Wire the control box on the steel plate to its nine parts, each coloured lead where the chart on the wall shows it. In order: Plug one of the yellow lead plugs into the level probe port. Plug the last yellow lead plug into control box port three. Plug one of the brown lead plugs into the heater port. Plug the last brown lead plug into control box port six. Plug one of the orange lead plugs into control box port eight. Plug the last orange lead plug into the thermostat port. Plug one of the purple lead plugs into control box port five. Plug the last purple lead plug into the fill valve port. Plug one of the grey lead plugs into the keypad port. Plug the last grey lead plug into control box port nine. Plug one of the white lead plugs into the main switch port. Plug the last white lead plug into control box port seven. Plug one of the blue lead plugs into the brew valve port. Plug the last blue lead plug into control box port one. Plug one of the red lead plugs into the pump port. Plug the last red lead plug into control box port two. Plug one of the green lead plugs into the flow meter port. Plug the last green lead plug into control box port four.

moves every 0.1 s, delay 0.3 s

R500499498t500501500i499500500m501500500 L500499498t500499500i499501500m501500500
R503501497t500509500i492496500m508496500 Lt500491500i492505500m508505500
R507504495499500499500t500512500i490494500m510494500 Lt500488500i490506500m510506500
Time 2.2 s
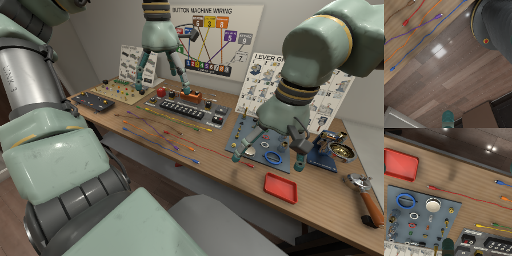C543 R547571305500600500423500564142t500418647i571541647m429541647e597507254 L482545349500600500577500436142t500582647i571459647m429459647e417505327 E540542

R512507494499500498500t500511500i491494500m509494500 Lt500489500i490505500m510506500
R514508493498500498500t500508499i491495499m509495499 Lt500492500i491505500m509505500
R515508492498500498500t500506500i491495500m509495500 Lt500494500i490505500m510506500
R515508492498500498500t500505500i491495500m509495500 Lt500495500i490506500m510506500
R515509492499500498500t500506500i490494500m510494500 Lt500495500i491506500m510505500
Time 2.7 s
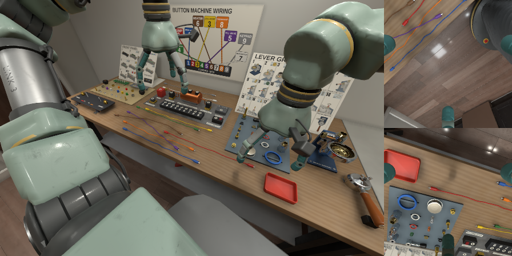C543 R549572304501600499423501564125t500430647i561535647m439535647e598507254 L482545349500600500577500436125t500570647i561465647m439465647e417505327 E540542

R515509493499500498500t500507500i490494500m510494500 Lt500493500i490506500m510506500
R515509493499500498500t500508500i490494500m510494500 Lt500492500i490506500m510506500
R514508493498500498500t500508500i490494500m510494500 Lt500492500i490506500m510506500
R514508492498500498500t500508500i490494500m510494500 Lt500492500i490506500m510506500
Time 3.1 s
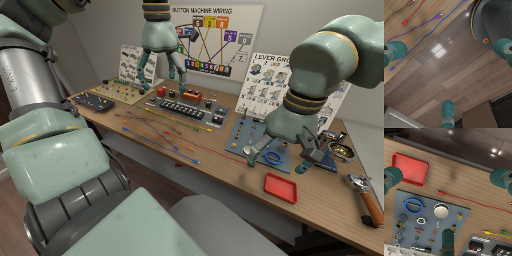C543 R554575302503600497424504564103t500437647i550529647m450529647e600508252 L482545349500600500577500436103t500563647i550471647m450471647e417505327 E540542

R515508492498500498500t500508500i490494500m510494500 Lt500491500i489506500m510506500
R515509492499500498500t500508500i489494500m511494500 Lt500491500i489506500m511506500
R515509493499500497500t500511500i489494500m511494500 Lt500489500i489506500m511506500
R515509493498500497500t500512500i489494500m511494500 Lt500488500i489506500m511506500
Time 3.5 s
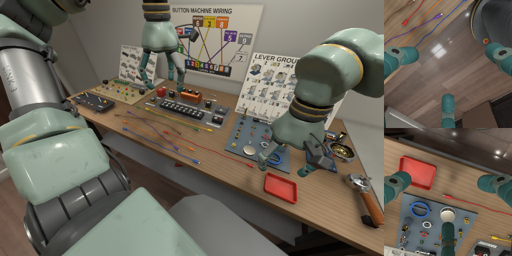C543 R559578300505600495424507564078t500447647i538522647m462522647e603509251 L482545349500600500577500436078t500553647i538478647m462478647e417505328 E540542

R514508493t500512500i489494500m511494500 Lt500488500i489506500m511507500
R514508492498500498500t500512500i495497500m505497500 Lt500487500i495503500m505503500
R515509492t500513500i495497500m505497500 Lt500487499i495503499m505503499
R515509492498500498500t500513500 Lt500487499
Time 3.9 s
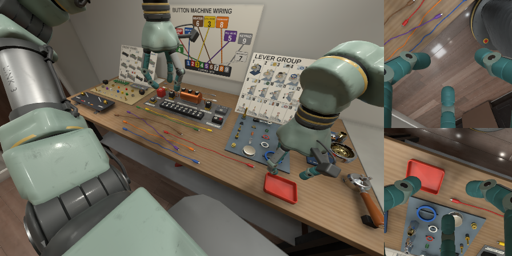C543 R564581298508599494424510564051t500459647i526515647m474515647e605510249 L482545349500600500577500436050t500541647i526485647m474485647e417505328 E540542

R515509493498500498500t500503499i493496498m507496498 Lt500494497i488507495m512507495
R515508493498500497500t500511495i483490491m517490491 Lt500497500i499501500m501501500
R514508493t500504499i495497498m505497498 Lt500496499i495503498m505503498
R514508492499500498500t500511497i491495495m509495495 Lt500487496i488507493m512507493
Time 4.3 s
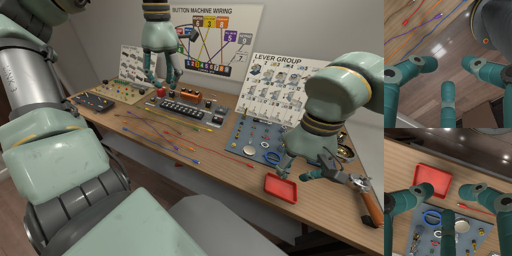C543 R569584296510599492424513564030t500475647i519511647m481511647e607512248 L482545349500600500577500436029t500524646i519489647m481489647e417505328 E540542

R515509492499500498500t500498503i509505505m491505505 Lt500501501i501499501m499499501
R515509492498500498500t500497502 Lt500503502i506496503m494496503
R515509493498500498500i509505504m491505504
R514509493498500498500
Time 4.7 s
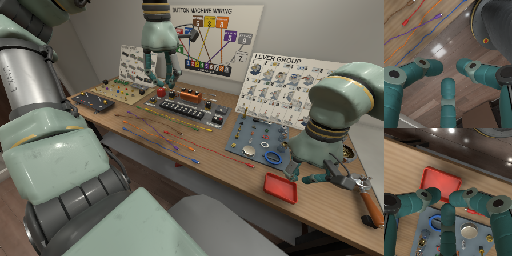C543 R573588294512599490424516563009t500483644i509505643m491505643e609513246 L482545349500600500577500436012t500517644i511494643m489494643e417505327 E540542

R514509493498500498500
R514508493499500497500
R515508492499500497500
R515508492499500498500
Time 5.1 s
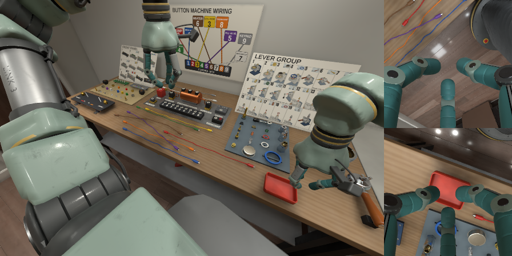C543 R578591292514598487425519563023t500480646i517510647m483510647e611514245 L482545349500600500577500436022t500520646i516490646m484491646e417505328 E540542

R515508492498500498500
R515509493498500498500
R515509493498499498500
R514509493499500498500
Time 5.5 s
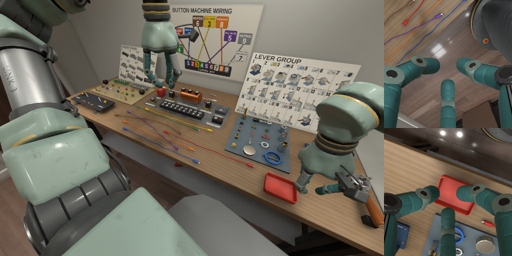C543 R583594290517597486425522563024t500480646i517510647m483510647e612515244 L482545349500600500577500436023t500520647i517490646m483490646e417505328 E540542

R515509493499500498500
R514509493499500498500
R515509492498500498500 L500498498
R513508493498500498500
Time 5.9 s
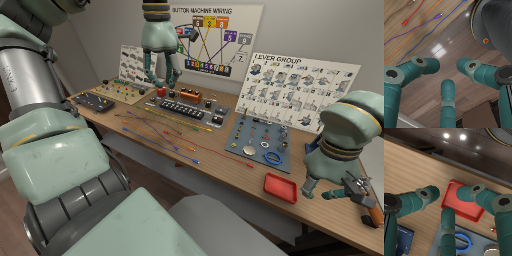C543 R588597288519597484426525562024t500480646i517510647m483510647e614517243 L482545349500600500577500436023t500520647i517490646m483490646e417505328 E540542

R511506494
R507503496
R503501497500500499500
R501499498
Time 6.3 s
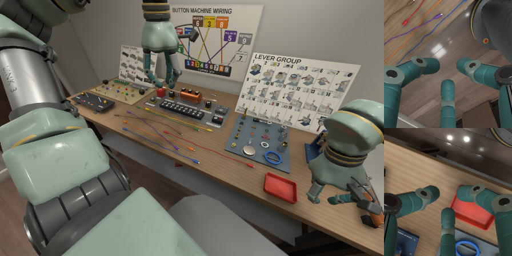C543 R593601286521596482426528561024t500480646i517510647m483510647e616518241 L482545349500600500577500436023t500520647i517490646m483490646e417505328 E540542

hold
hold
hold
hold
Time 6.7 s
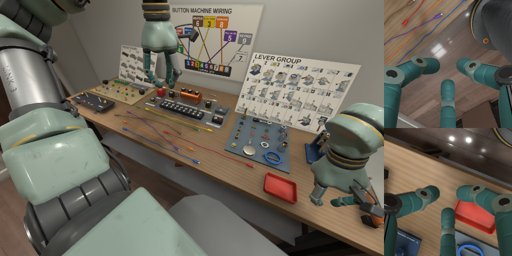C543 R594601285522596481427529561024t500480646i517510647m483510647e616518241 L482545349500600500577500436023t500520647i517490646m483490646e417505328 E540542

hold
R500499498 L500498498
R500498497 L500497497
hold
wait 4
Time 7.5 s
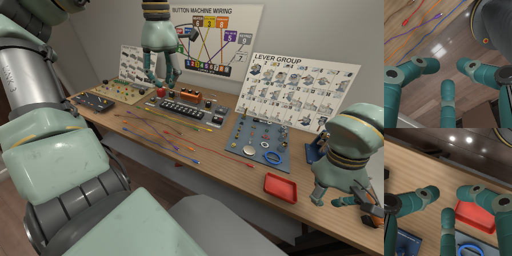C543 R594601285523596481427529561024t500480646i517510647m483510647e616518241 L482545349500600500577500436023t500520647i517490646m483490646e417505327 E540542

L499499499500499500500
L496500500500496500500
L493501501500492499500
L489502502500488499500
L485504503500484498500e488508497
L481505505499480498500e485509495
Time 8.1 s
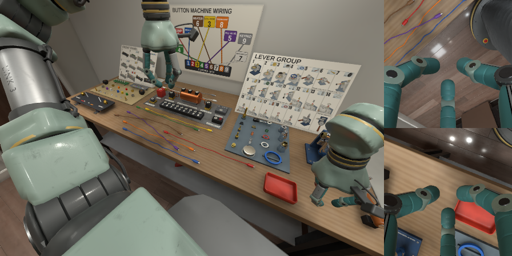C543 R594601285522596481427529561024t500480646i517510647m483510647e616518241 L481545349500600500577500437023t500520647i517490646m483490646e417505327 E540542

L478508506499477498500e482512494
L476510506498473497500e481515495
L474514506497470497500e479519495
L474517506496467497500e478522495
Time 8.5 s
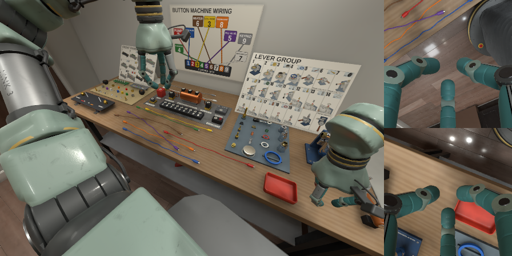C543 R594601285522596481427529561024t500480646i517510647m483510647e616518241 L477546350502600499587498450023t500520647i517490646m483490646e413507326 E540542

L473521506495465497500e478526496
L474524505494463497500e478530497
L476528504492462497500e479533498
L480532503491461497500e482537500
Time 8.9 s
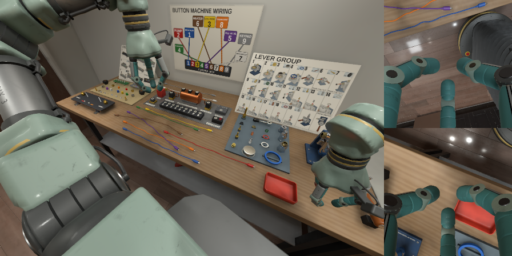C543 R594601285522596481427529561024t500480646i517510647m483510647e616518241 L469551353506600497598493480023t500520647i517490646m483490646e405514324 E540542

L484536503489460497500e485539502
L490538502488460498500e488542504
L496540500486460499500e492544507
L503542498485461500500e497545510
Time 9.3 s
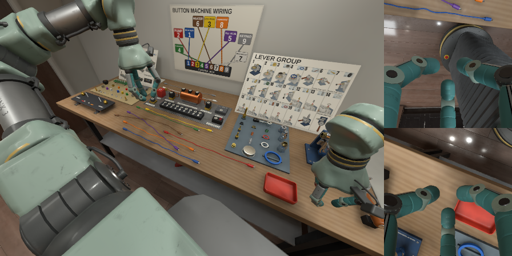C543 R595601285522596481427529561024t500480646i517510647m483510647e616518241 L461560355512599493597490523023t500520647i517490646m483490646e398525323 E540542

L510543497485462502500e501547513
L517543496484463503500e508544517
L523542494484465505500e514545519
Re499501502 L529541493485467507500e520543522
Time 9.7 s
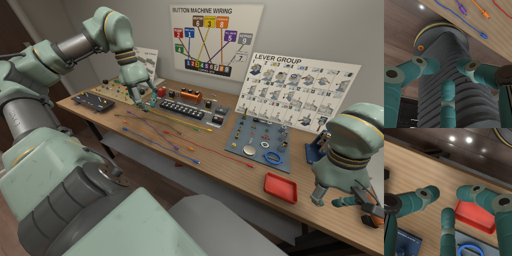C543 R595601285522596481427529561024t500480646i517510647m483510647e616518241 L460573355520597485576494564023t500520647i517490646m483490646e394539325 E540542

L534539493487469509500e525540525
L539536493488471511500e531536527
L543532492490472513500e537530529
L545527491493474514500e542522530
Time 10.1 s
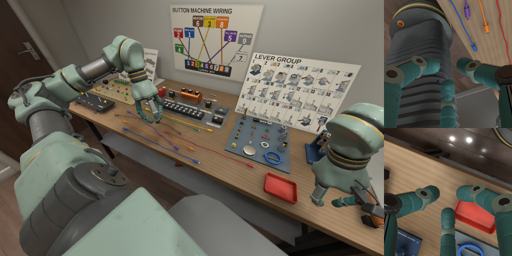C543 R595601285522596481427529561024t500480646i517510647m483510647e616518240 L466587354523594476545511589023t500520647i517490646m483490646e398553330 E540542

L546523491495475515500e544516529
L546518491498477516500e547508529
L544514491501477516500e547502527
L542510491504478516500e547495525
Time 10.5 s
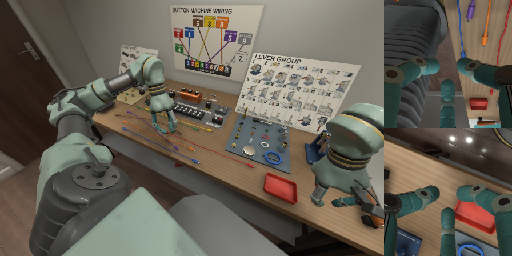C543 R595601285523596481427529561024t500480646i517510647m483510647e616518240 L479599352519594471513527596023t500520647i517490646m483490646e408563339 E540542

L539507492507479516500e547490523
L535504493508479515500e546486520
L531501495511480514500e543483517
L527499496512480513500e541479514
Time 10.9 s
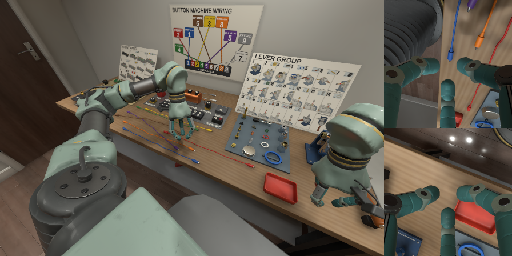C543 R594601285523596481427529561024t500480646i517510647m483510647e616518240 L493605350508596474483527595023t500520647i517490646m483490646e422565347 E540542

Re500500503 L524497498514481512500e540476512
Re499501502 L521495499515482511500e537474509
L517494501515483509500e533475507
L514493502515485508500e529475505
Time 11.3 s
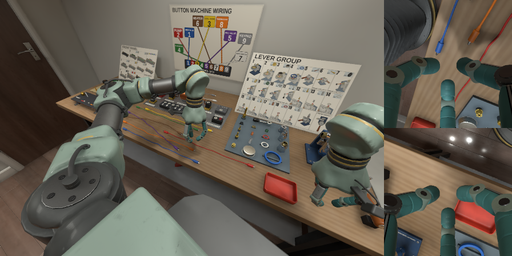C543 R594601285522596481427529561024t500480646i517510647m483510647e616518241 L504606348497599485458512590023t500520647i517490646m483490646e436560353 E540542

L511492504515486506500e526475503
L509492504514487505500e526474501
L507491505513488504500e521477500
L505492504512490503500e518480499
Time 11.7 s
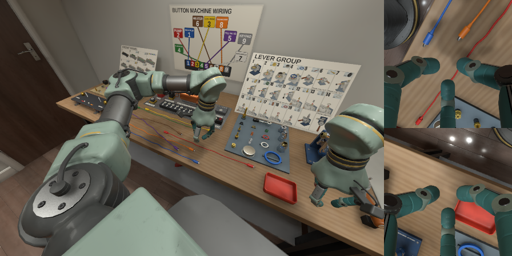C543 R594601285522596481427529561024t500480646i517510647m483510647e616518241 L509605349487599500441492580023t500520647i517490646m483490646e447552356 E540542

L504492503510492503500e516484499
L503493502508494502500e513487499
L502495502506495501500
hold
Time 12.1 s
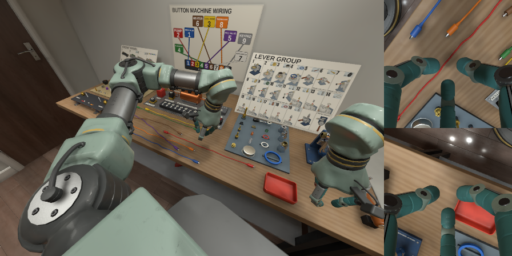C543 R594601285522596481427529561024t500480646i517510647m483510647e616518241 L512603352481597512431478569023t500520647i517490646m483490646e454543356 E540542

L500498500
hold
hold
B500501500
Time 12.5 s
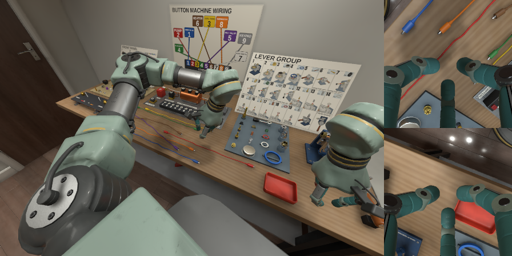C543 R594601285522596481427529561024t500480646i517510647m483510647e615518241 L513601353478596519428471563023t500520647i517490646m483490646e457540356 E540542

B502506502
B504515505
B507526508
B509535511
B512544514
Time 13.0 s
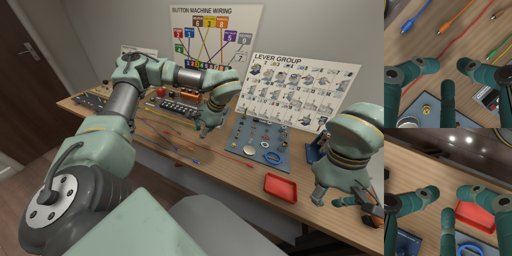C543 R594601285522596481427529561024t500480646i517510647m483510647e615518241 L512601353478596519427471562023t500520647i517490646m483490646e456540356 E540542

B514552516
B515559518
B516564519
B517567521
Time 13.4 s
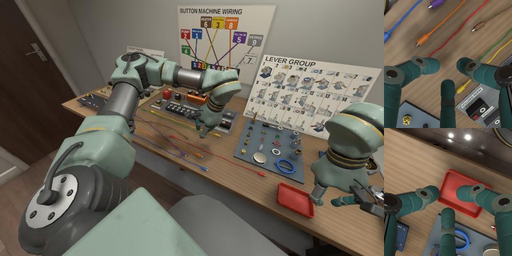C543 R594601285522596481427529561024t500480646i517510647m483510647e615518242 L512601354478596519427471562023t500520647i517490646m483490646e456540357 E540542

B518570522
B518571522
B517570521
B517568521
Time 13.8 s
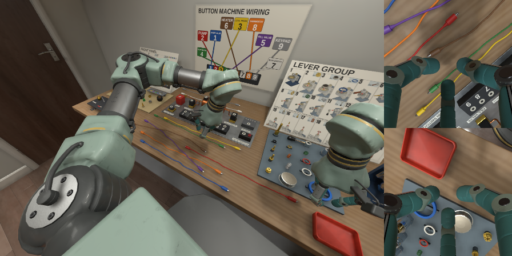C543 R594601285522596481427529561024t500480646i517510647m483510647e615518241 L512601353478596519427471562023t500520647i517490646m483490646e456540356 E540542

B516564520
B515558518
B513551516
B512544514
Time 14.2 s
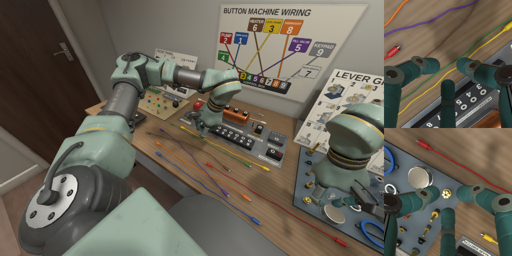C543 R594601285523596481427529561024t500480646i517510647m483510647e616518240 L512601353478596519427471562023t500520647i517490646m483490646e457540355 E540542

B510536511
B507526508
B504516505
hold
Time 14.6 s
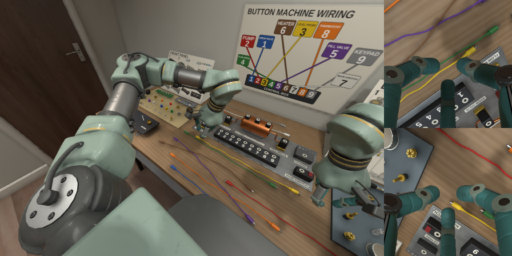C543 R595601284523596481427529561024t500480646i517510647m483510647e616518239 L513601352478596519427471562023t500520647i517490646m483490646e458540355 E540542

hold
hold
hold
hold
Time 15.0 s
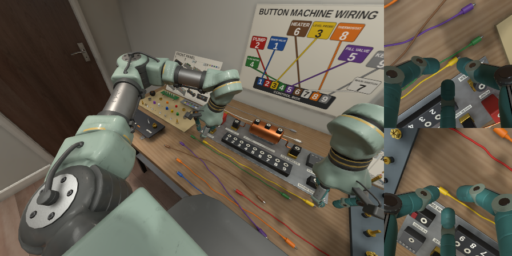C543 R595601284523596481427530561024t500480646i517510647m483510647e617517239 L513601352478596519427471562023t500520647i517490646m483490646e458540354 E540542

hold
hold
hold
hold
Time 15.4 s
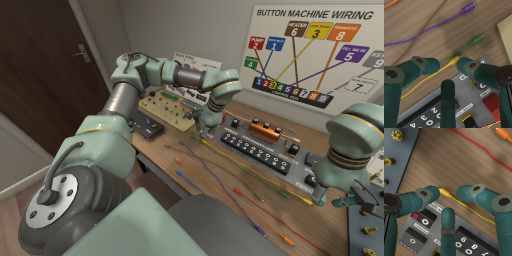C543 R594601285522596481427529561024t500480646i517510647m483510647e615518241 L512601353478596519427471562023t500520647i517490646m483490646e456540356 E540542

E496500
E476500
E445500
E410500
